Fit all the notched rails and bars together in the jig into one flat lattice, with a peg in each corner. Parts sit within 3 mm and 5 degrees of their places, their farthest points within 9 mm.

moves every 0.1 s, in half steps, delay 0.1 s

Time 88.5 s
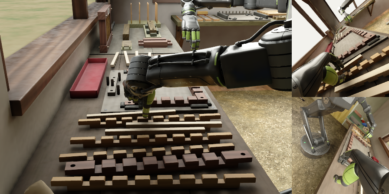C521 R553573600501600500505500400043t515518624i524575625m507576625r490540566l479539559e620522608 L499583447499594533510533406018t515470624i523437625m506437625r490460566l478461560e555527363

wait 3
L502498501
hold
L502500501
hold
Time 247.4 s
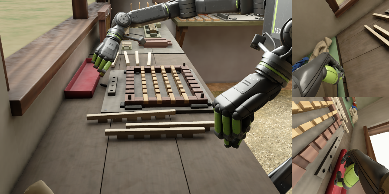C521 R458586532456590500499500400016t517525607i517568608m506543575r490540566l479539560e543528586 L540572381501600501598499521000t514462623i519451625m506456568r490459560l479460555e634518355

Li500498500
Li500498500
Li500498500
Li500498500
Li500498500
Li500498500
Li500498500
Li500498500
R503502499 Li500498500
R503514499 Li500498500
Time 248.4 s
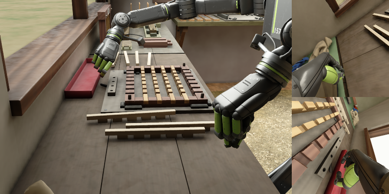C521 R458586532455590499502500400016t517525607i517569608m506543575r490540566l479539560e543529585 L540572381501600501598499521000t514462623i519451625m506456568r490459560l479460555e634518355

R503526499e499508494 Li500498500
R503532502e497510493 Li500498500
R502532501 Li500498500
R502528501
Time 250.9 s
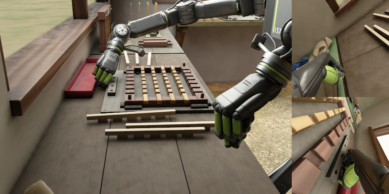C521 R458597531455589499502500400000t517534606i519556607m506543574r490540566l479539560e542534583 L540572381501600501598499521000t514462623i519451625m506456568r490459560l479460555e634518355

Rt501503499m500500497r500500497l501501497
Rm500500497r500500497
Rm500500497r500500497l500500498
Rm500500497r500500497l500500498
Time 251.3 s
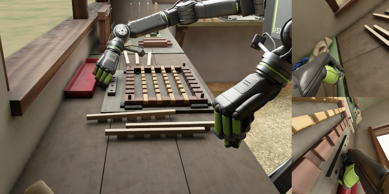C521 R458597531455589499502500400000t517535606i519555607m506543569r491540561l479540555e542534583 L540572381501600501598499521000t514462623i519451625m506456568r490459560l479460555e634518355

hold
Ri500496499m500500497r499501498l500501498
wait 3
Rm500501499r500502499l500501499
hold
hold
R502496504
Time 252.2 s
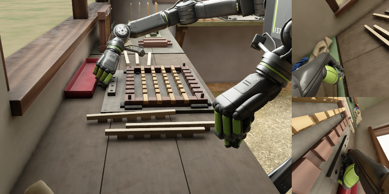C521 R458597531455589499502500400000t517534606i519555607m506544564r490542557l478541552e542534583 L540572381501600501598499521000t514462623i519451625m506456568r490459560l479460555e634518355

R502492504
R501486503i501497499
R502482501t500502499i500498499m500500502r500499501l501499501
R503478499r500499502l501499502
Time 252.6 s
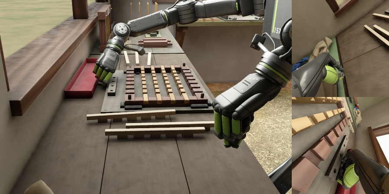C521 R458596532455590499502500400000t518534606i519555608m506544564r490543557l478541552e543533583 L540572381501600501598499521000t514462623i519451625m506456568r490459560l479460555e634518355

R503478499m500500503 Li500498500
R502476501r500500502
R501476503
R501472503
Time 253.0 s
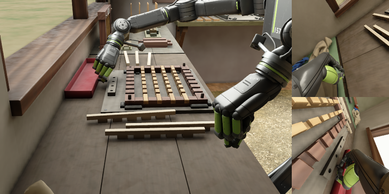C521 R458591532455589499502500400000t518534606i519555608m506544567r490542560l479540554e543531584 L540572381501600501598499521000t514462623i519451625m506456568r490459560l479460555e634518355

R502470501
R503468499e496478502
R503470499e501484503
R502480501e502494501
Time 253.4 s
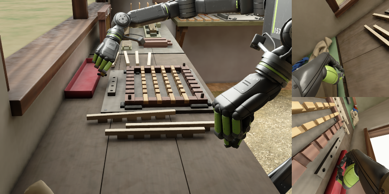C521 R458585531455589499502500400000t518534606i519555608m506544567r490542560l479540554e543528585 L540572381501600501598499521000t514462623i519451625m506456568r490459560l479460555e634518355

Re498496499
hold
hold
hold
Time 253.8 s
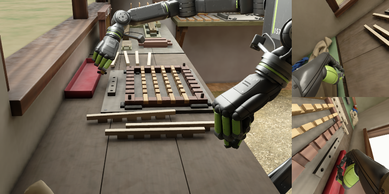C521 R458584532456590499502500400000t518534606i519555608m506544567r490542560l479540554e543527586 L540572381501600501598499521000t514462623i519451625m506456568r490459560l479460555e634518355

hold
hold
R502496504497502498500
R503492507494504494500
R507486511493510489500
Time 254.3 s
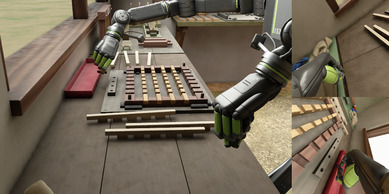C521 R458584532457590498501499400000t518534606i519555608m506544567r490542560l479540554e543527586 L540572381501600501598499521000t514462623i519451625m506456568r490459560l479460555e634518355

R510480514489514484500
R511478516486516482500
R510478518485516483500
R510478518485516483500
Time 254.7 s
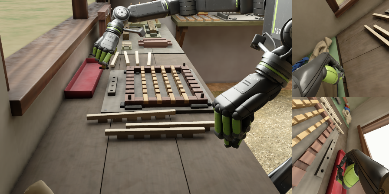C521 R460580535467594495490491401000t518534606i519555608m506544567r490542560l479540554e544526587 L540572381501600501598499521000t514462623i519451625m506456568r490459560l479460555e634518355

R512478519483516482500
R512478519482516484500
R512480519481516486500
R513480517482516487500
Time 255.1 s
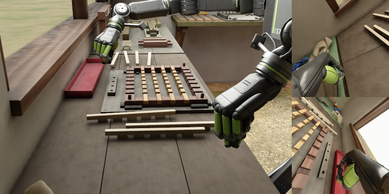C521 R462576538478596486477481405000t518534606i519555608m506544567r490542560l479540554e546525590 L540572381501600501598499521000t514462623i519451625m506456568r490459560l479460555e634518355

R512480519482516487500
R512480519483516485500
R512484519485518483500
R511488516487518483500
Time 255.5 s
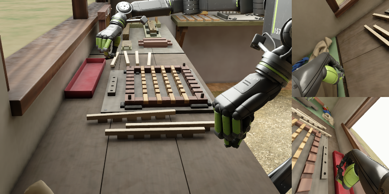C521 R465572542486596476463472411000t518534606i519555608m506544567r490542560l479540554e549526594 L540572381501600501598499521000t514462623i519451625m506456568r490459560l479460555e634518355

R511494516490518482500
R512496515491518480500e506488509
R511498516492518479500
R511498516492518479500
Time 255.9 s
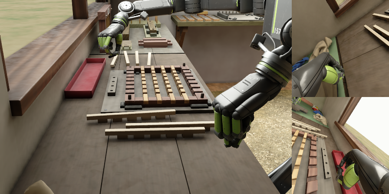C521 R467571545496595470447473420000t518534606i519555608m506544567r490542560l479540554e551524597 L540572381501600501598499521000t514462623i519451625m506456568r490459560l479460555e634518355

R511500516491518480500
R511498516491518480500
R513500517491518480500
R512498519490518482500
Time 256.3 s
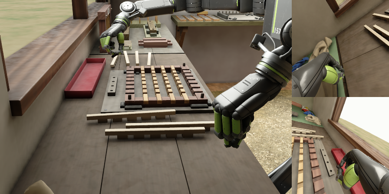C521 R469571548507593464433477430000t518534606i519555608m506544567r490542560l479540554e553524598 L540572381501600501598499521000t514462623i519451625m506456568r490459560l479460555e634518355

R513498517487518483500
R511500516487518483500
R511500516487518483500
R513500517487518483500
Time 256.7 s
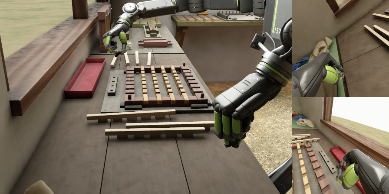C521 R472571552513588454421482442000t518534606i519555608m506544567r490542560l479540554e556524601 L540572381501600501598499521000t514462623i519451625m506456568r490459560l479460555e634518355

R513500517486518484500
R513500517483518485500 Lt501496499
R513500517483516485500
R513500517483516485500
